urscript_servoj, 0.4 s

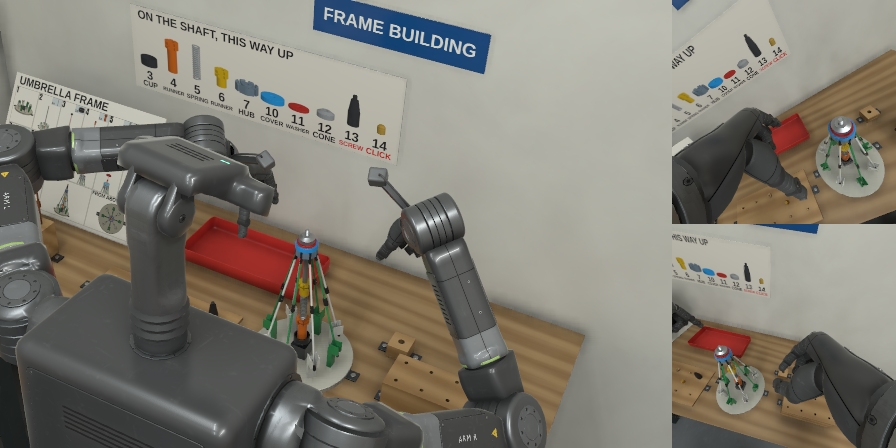R joints 60 27 -28 118 50 -101 68, 489 -93 381, 4 50 -87, 100 -9 0, 5, tips 15 32 124, 16 61 125, 6 43 74, -10 41 66, -22 40 59. L joints 101 49 -92 104 68 -66 64, 547 178 313, 0 -15 -99, -100 0 0, 72, tips 15 12 123, 15 -106 124, 6 -43 74, -10 -41 66, -21 -39 59. Torso joints 279. Base. Camera -572 -457 1247, 74 32 -59, 44 -90 6
servoj([1.0446, 0.4752, -0.4857, 2.0547, 0.8646, -1.7602, 1.1817]) # right
rq_move(242) # right
set_thumb([0.015, 0.032, 0.124]) # right
set_index([0.016, 0.061, 0.125]) # right
set_middle([0.006, 0.043, 0.074]) # right
set_ring([-0.010, 0.041, 0.066]) # right
set_little([-0.022, 0.040, 0.059]) # right
servoj([1.7654, 0.8580, -1.6086, 1.8204, 1.1954, -1.1537, 1.1113]) # left
rq_move(65) # left
set_thumb([0.015, 0.012, 0.123]) # left
set_index([0.015, -0.106, 0.124]) # left
set_middle([0.006, -0.043, 0.074]) # left
set_ring([-0.010, -0.041, 0.066]) # left
set_little([-0.021, -0.039, 0.059]) # left
set_torso([0.279])
set_base([0.000, 0.000, 0.0000])

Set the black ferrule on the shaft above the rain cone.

servoj([1.0190, 0.5300, -0.4338, 2.0575, 0.9097, -1.7469, 1.1383]) # right
set_thumb([0.015, 0.033, 0.124]) # right
set_little([-0.021, 0.040, 0.059]) # right
servoj([1.7234, 0.8829, -1.6294, 1.8396, 1.1298, -1.1357, 1.1326]) # left
rq_move(110) # left
set_thumb([0.015, 0.001, 0.125]) # left
set_index([0.015, -0.094, 0.125]) # left
set_middle([0.006, -0.043, 0.075]) # left
set_base([0.000, 0.000, -0.0001])
